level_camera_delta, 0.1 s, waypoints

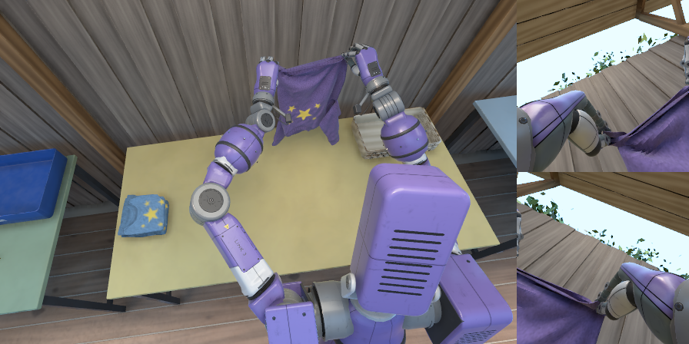R 250 605 762, -35 35 87, -14 -94 33, 0, tips 14 41 124, 22 50 126, 2 50 126, -12 47 121. L 17 606 735, 15 35 92, -5 94 -35, 0, tips 14 -35 122, 21 -48 125, 5 -39 121, -13 -47 122. Base. Camera 1943, -5 87 49, 100 6 0

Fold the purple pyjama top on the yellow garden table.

R501537499499499500500t506533482i496479489m504490494r500500500 L499536499500501500500t504474489i497519490m500503499r500500500 B500500500
